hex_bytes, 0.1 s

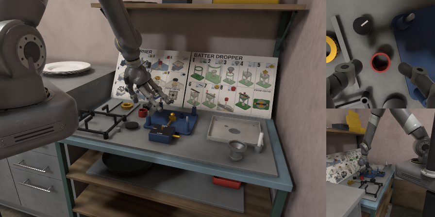R -87 365 937, 16 97 21, 80 0 -59, 58, tips 0 -42 176, 30 124 157, 0 40 178, -30 125 157. Base. Camera 1231, 1 39 92, 100 -2 0

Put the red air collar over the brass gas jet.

7EC80A84D8008008009D9800800800800800800800800800800800800800800800
